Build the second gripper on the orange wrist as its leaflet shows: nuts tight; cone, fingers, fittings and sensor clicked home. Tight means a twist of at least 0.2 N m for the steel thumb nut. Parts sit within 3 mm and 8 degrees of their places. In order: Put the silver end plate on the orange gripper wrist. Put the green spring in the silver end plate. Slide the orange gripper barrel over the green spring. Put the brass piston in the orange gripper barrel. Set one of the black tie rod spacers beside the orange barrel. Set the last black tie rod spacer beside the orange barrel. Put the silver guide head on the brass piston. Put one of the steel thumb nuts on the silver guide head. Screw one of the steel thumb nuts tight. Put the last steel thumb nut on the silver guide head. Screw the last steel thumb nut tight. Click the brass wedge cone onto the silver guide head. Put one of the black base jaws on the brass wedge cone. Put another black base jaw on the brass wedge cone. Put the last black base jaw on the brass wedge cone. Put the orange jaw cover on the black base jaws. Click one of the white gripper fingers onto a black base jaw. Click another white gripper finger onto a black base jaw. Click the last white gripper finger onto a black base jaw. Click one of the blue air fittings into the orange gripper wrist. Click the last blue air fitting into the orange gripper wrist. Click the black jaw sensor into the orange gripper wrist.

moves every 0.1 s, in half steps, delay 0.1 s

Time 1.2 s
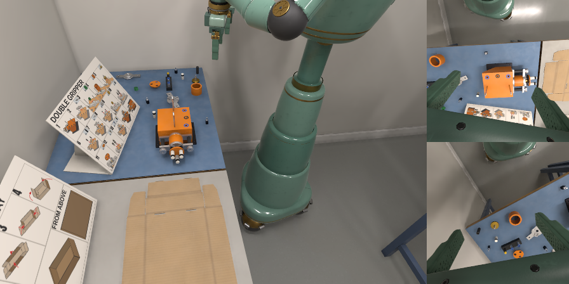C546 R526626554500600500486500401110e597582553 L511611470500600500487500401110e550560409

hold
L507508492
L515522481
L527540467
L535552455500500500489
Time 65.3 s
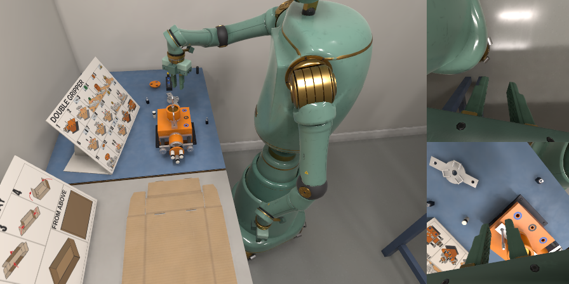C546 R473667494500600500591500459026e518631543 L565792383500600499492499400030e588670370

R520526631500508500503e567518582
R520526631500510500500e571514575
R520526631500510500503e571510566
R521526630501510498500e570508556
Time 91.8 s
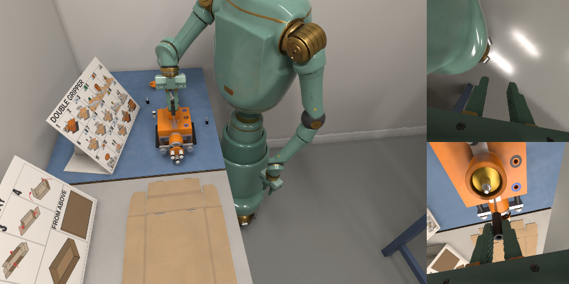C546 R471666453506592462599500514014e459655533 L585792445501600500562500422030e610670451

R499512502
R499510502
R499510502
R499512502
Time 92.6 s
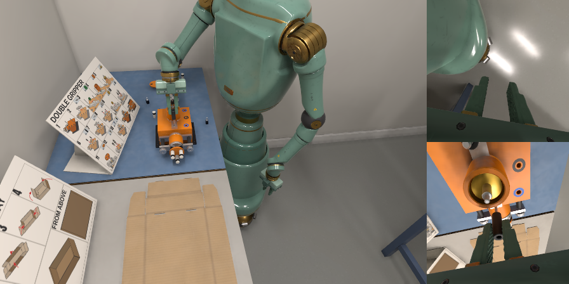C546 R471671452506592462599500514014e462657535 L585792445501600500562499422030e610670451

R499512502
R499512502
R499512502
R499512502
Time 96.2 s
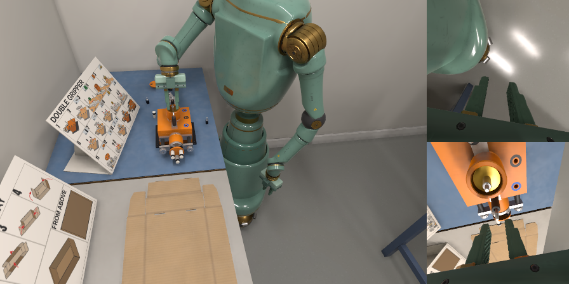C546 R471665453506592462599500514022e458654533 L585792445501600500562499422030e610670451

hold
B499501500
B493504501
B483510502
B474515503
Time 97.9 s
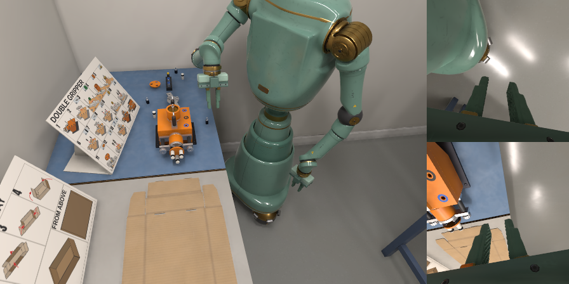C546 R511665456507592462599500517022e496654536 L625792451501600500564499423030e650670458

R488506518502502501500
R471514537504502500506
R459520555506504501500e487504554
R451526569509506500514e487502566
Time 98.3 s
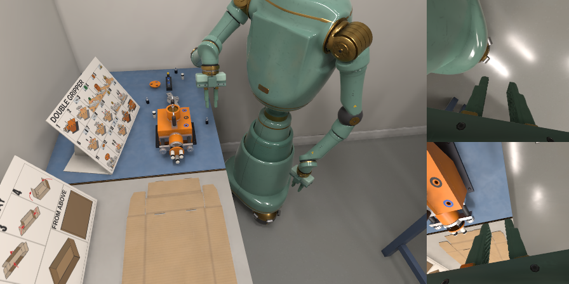C546 R508666460506593464599500516027e494654540 L625792451500600500564500423030e650670458

R439534583513508500500e484498580
R428538595517510502522e485490587
R424540602519510503500e488486589
R422540606521512502514e492482587
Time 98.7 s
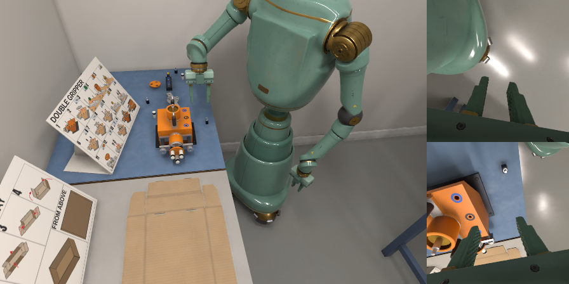C546 R495673477503596472599499510063e491654557 L625792451501600500564499423030e650670458

R422540606522512501500e496480580
R423540604522512501500e499480572
R429536598520512502500e502482564
R436534588517510502500e505484555
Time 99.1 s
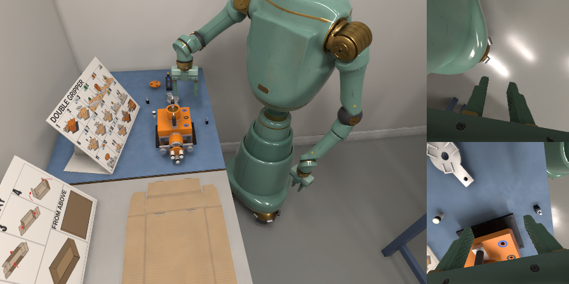C546 R478682500501599487600499501077e490650575 L624792451500600500564500423030e650670458

R444532579513508500500e508488543
R450528568512506499500e510492533
R459526555509504500500
R468526542506504501500
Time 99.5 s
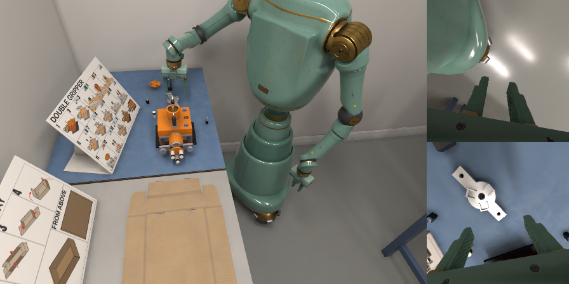C546 R465689517501600497600499495077e492647585 L625792451501600500564499423030e650670458

R479526530
R489522517
R494512506
hold
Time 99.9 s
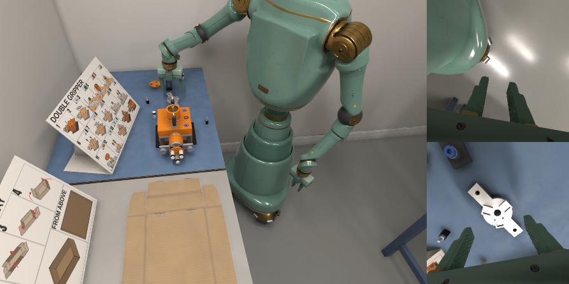C546 R460695524500600499600500494077e494648587 L624792451501600500564499423030e650670458

hold
R502500501
R502504501
R503522499
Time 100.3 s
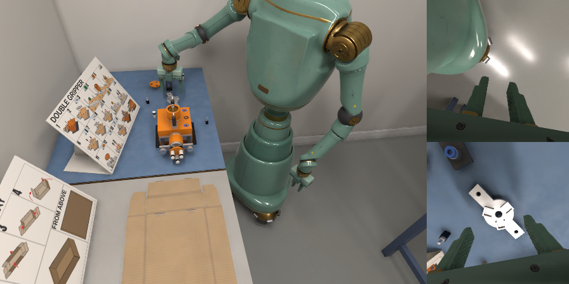C546 R460695524500600500600500494077e495648588 L624792451501600500564499423030e650670458

R503542499502502501500
R503550499e524528486
R502548501500500500500
R502538501
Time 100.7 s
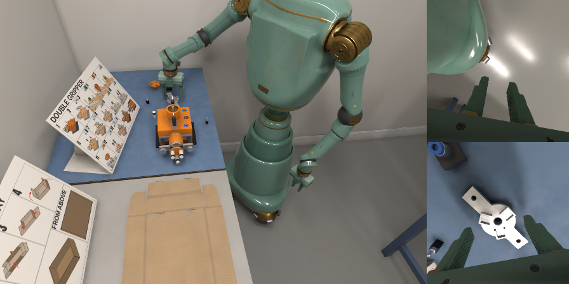C546 R461704524500600500600500493077e498652586 L624792451501600500564499423030e650670458

R500526500
R500514500
R500506500
hold
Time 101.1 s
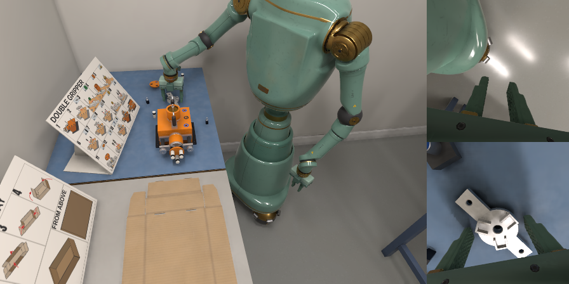C546 R461709524500600500600500493077e500655585 L624792451501600500564499423030e650670458

hold
R500498500500500500460
R500498500500500500460
R500500500500500500460
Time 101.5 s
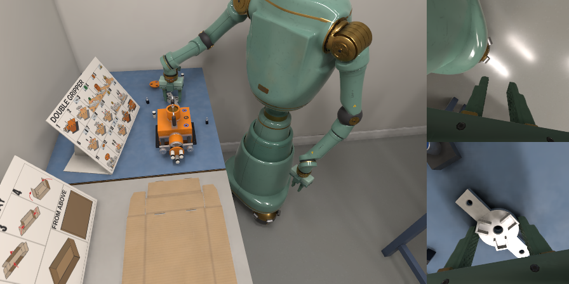C546 R461710524500600500600500493061e500655584 L624792451501600500564499423030e650670458

R500500500500500500490
R500500500500500500490
R500500500500500500490
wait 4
R500478500500498500500
R500452500500490500500
R500430500500472500500
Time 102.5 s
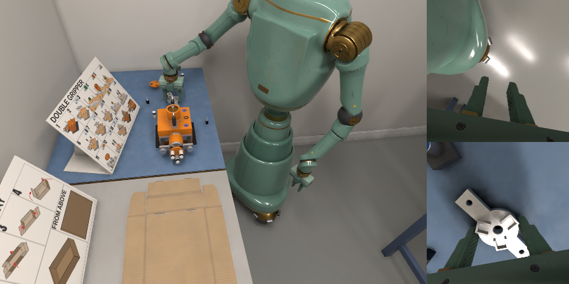C546 R461708524500600500600500494061e500654585 L624792451501600500564499423030e650670458

R503418499500452500500e468466512
R501416498500440500500e468464508
R498420495503436499500e465462502
R496424486503434499500e464464492
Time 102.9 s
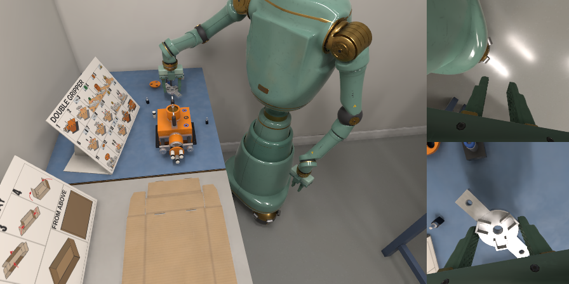C546 R461692524499600500597501525061e494647588 L625792451501600500564499423030e650670458

R495432479500434500500e466472484
R492440468500434500500e468478471
R490450460500434500500e465476463
R489460453500434500500e466474459
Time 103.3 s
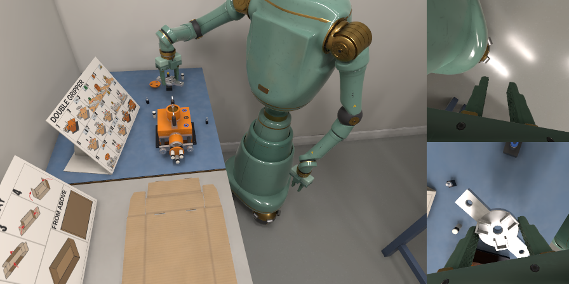C546 R459677520500600500573500568061e486641584 L625792451501600500564499423030e650670458

R486468449500436500500e466476457
R487474445499436502500e471478453
R489478444499434502500e477486449
R492480443499434502500e483488448
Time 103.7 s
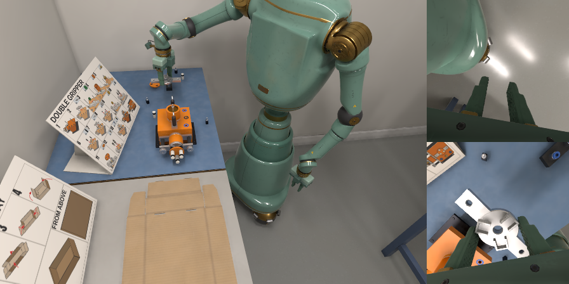C546 R456670509500600501532500595061e479635574 L625792451501600500564499423030e650670458

R495482443500436500500e483486448
R500480441500436500500e485482449
R507480440499436502500e489486449
R514480440499436502500e491484450
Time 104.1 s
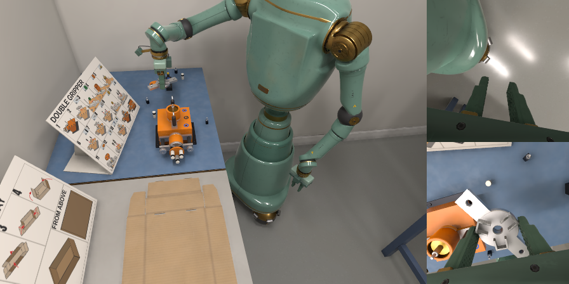C546 R455667496500600501483499599061e475632562 L625792451501600500564499423030e650670458

R519482440500434500500e493486446
R526480439500434500500e494484449
R531480439500436500500e496484448
R537482436498438499500e500484445
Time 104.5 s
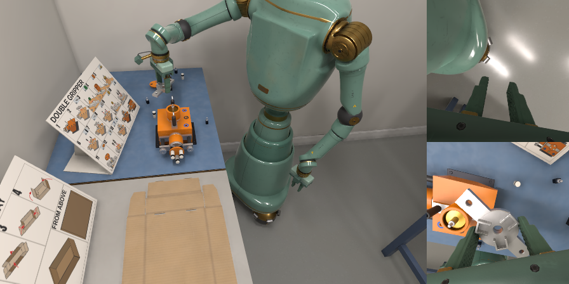C546 R459663483499600500438499578061e473629551 L624792451501600500564499423030e650670458

R539488437498442499500e507492445
R534502446499452502500e514508449
R528518456499462502500e516514461
R519526474500478500500e510510481
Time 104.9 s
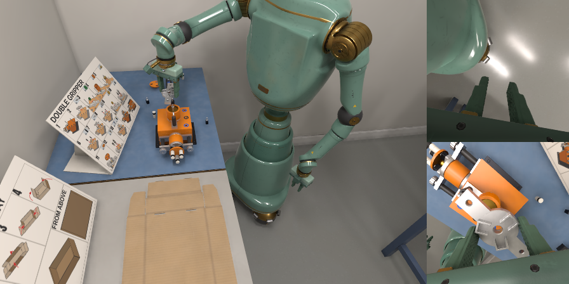C546 R467661470499600500411499545061e475627538 L624792451500600500564500423030e650670458

R507524490e506510494
R501514498e504510502
Re502504501
hold
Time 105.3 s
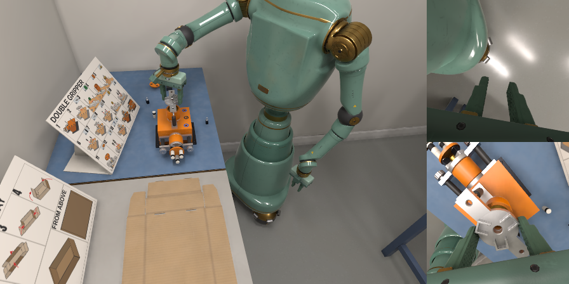C546 R469666466499600500407499536061e477630536 L624792451501600500564499423030e650670458

hold
R502500501
R502502501
R503504499
R502506501
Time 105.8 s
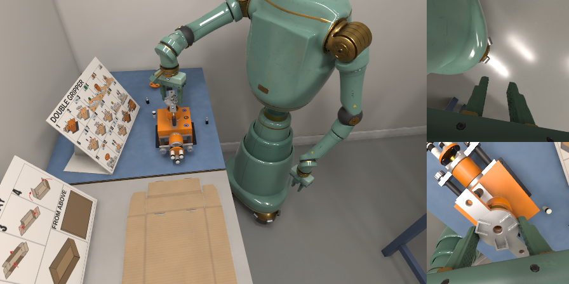C546 R469666466499600500407499536061e477630536 L624792451501600500564499423030e650670458

R502510501501500498500
R500510500
R500510500
R500508500
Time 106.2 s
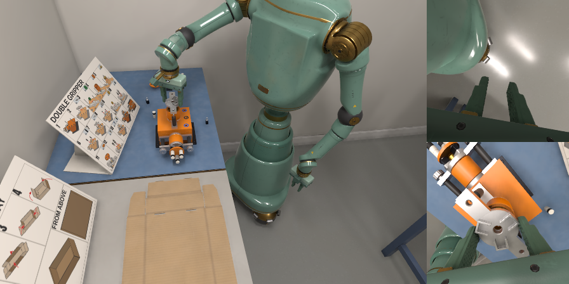C546 R469669466500600500407500536061e477631535 L624792451501600500564499423030e650670458

R502508501
R502510501
R500510500
R500510500
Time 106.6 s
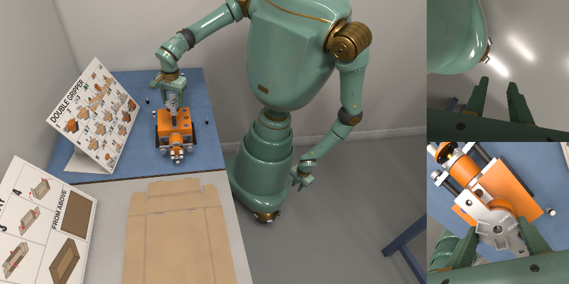C546 R469671466500600500407500536061e478633536 L624792451501600500564499423030e650670458

R500510500
R502510501
R502510501
R500510500
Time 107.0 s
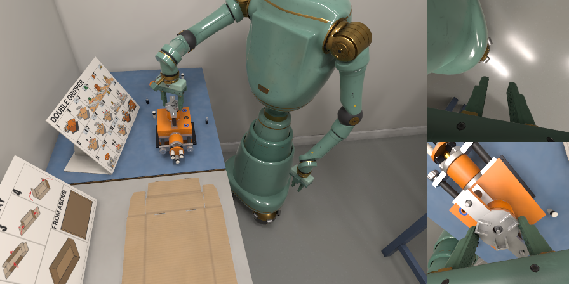C546 R469673466500600500407500536061e479634536 L624792451501600500564499423030e650670458

hold
hold
R502502501500500500510
R502502501500500500507
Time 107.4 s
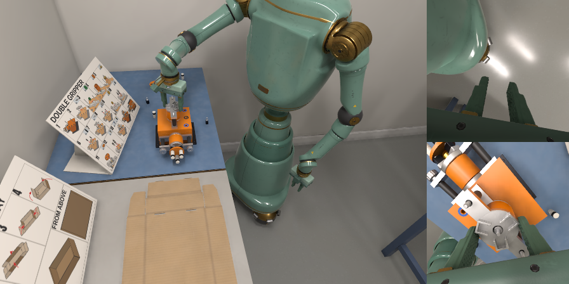C546 R469675466500600500407500536061e480635536 L625792451501600500564499423030e650670458

hold
hold
R499492502
R499474502
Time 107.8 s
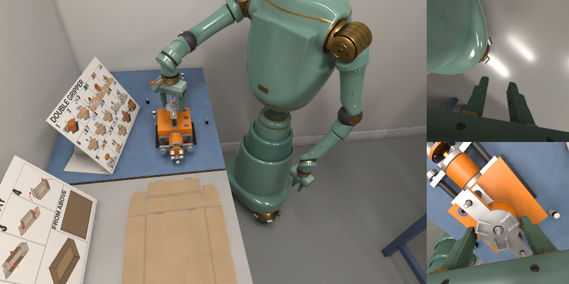C546 R470675466501600500407500536068e480635536 L624792451501600500564499423030e650670458

R500458500
R500450500
R500452500
R502464501500500500500
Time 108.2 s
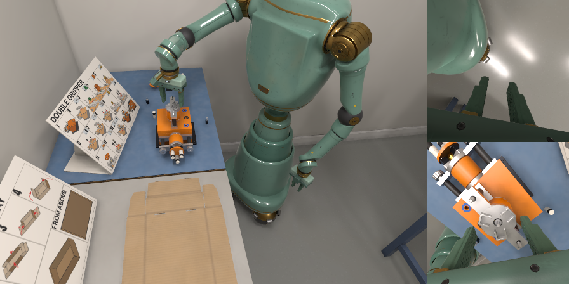C546 R469667466500600500407500536068e477630536 L624792451501600500564499423030e650670458

R502474501
hold
R500496500
hold
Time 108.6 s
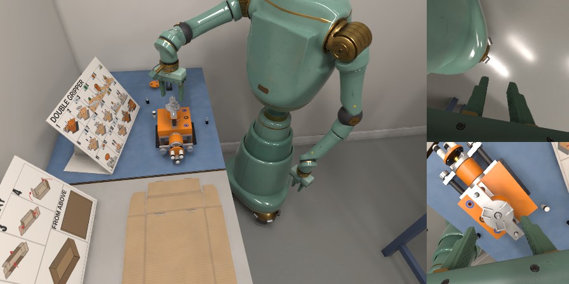C546 R469662466500600500407500536068e475626536 L624792451501600500564499423030e650670458

hold
hold
B504498500
B510494500
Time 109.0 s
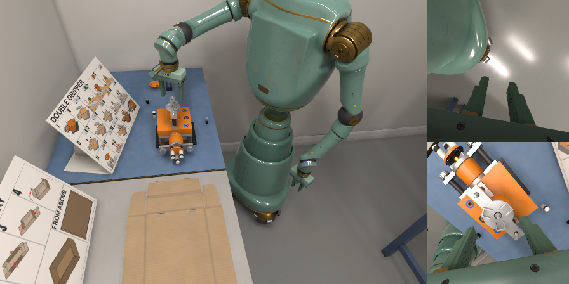C546 R469662466500600500407500536068e475626535 L624792451500600500564499423030e650670458

B516491500
B520489500
B524486501
B528484501
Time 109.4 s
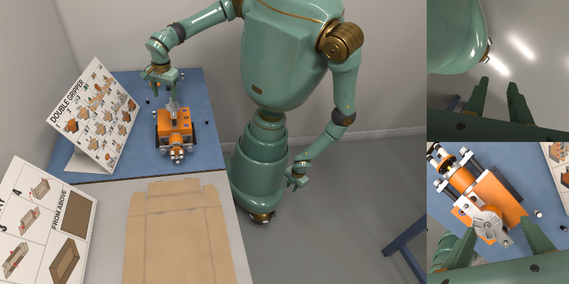C546 R461662464500600500407500536068e468626534 L616792449500600500564500423030e643670457

B530484500
B531483500
B530483501
B528484501
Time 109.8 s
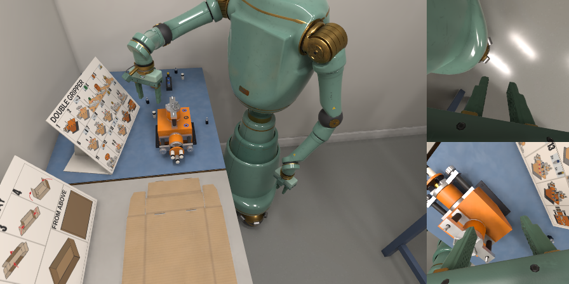C546 R446662461500600500407500536068e454626531 L601792447501600500564499424030e629670454

B526486500
B522488500
B517490500
B511494500
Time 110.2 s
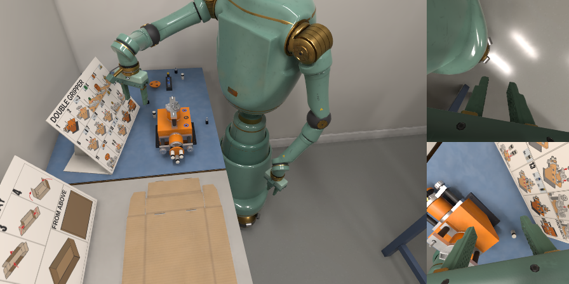C546 R434662459500600500407500536068e441626529 L590792444501600500565499424030e616670452

B505497500
hold
hold
hold
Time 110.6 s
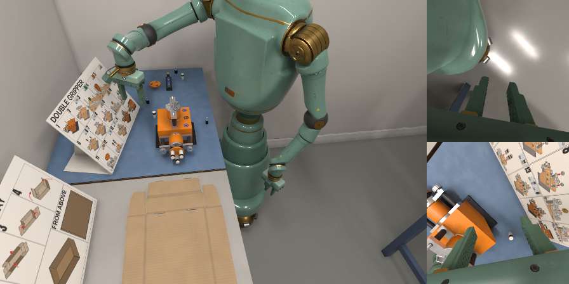C546 R432662459500600500407500536068e438626528 L587792444501600500564499424030e613670451

R493500521500510500500
R487500545500524500500
R480498566501538498500
R475498580501550498495
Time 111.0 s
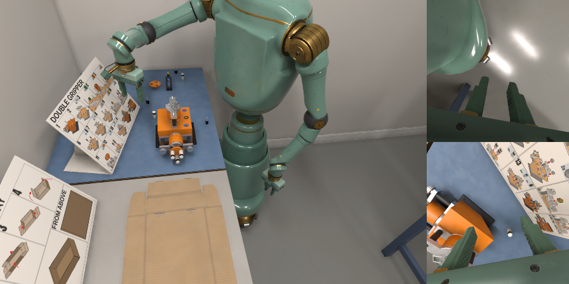C546 R430662465500600500412500547068e436625533 L587792444501600500564499424030e613670451

R473498583501556498500
R476500582504560497496
R478500579502562496500
R477498576502564496494
